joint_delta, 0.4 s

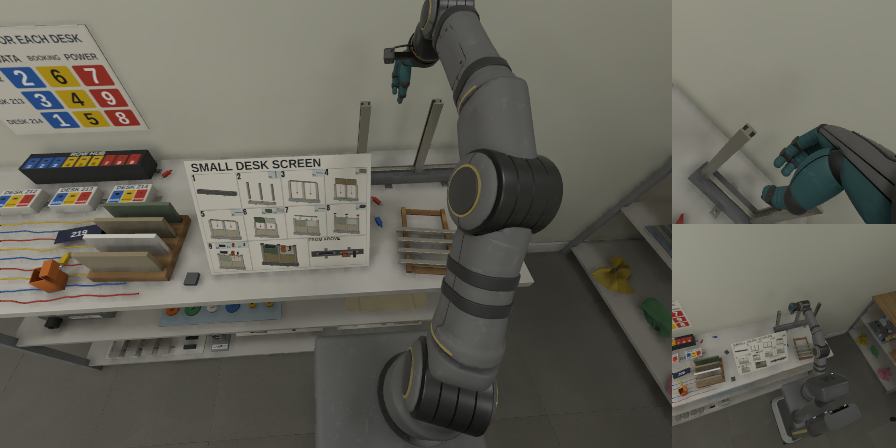R joints 18 29 20 56 -7 59 -1, 625 -28 347, 2 3 -100, 100 1 2, 22, tips 13 22 104, 18 57 105, 4 57 105. Torso joints 581. Base. Camera 13 153 694, 59 -4 -81, -6 -100 0

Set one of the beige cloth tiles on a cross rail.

R500500500500500500500501t500500500m500501500 B470616500
